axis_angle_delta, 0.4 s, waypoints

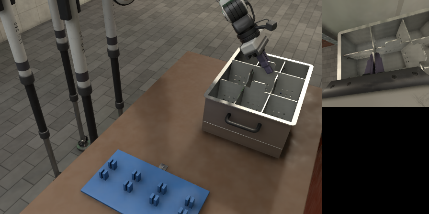R 798 -137 161, 64 -16 -75, -25 -97 0, 3. Base. Camera 662 -1046 688, -19 75 -63, 97 25 1

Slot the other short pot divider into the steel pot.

position: -0.1 0.0 -1.8; gripper: 0.0
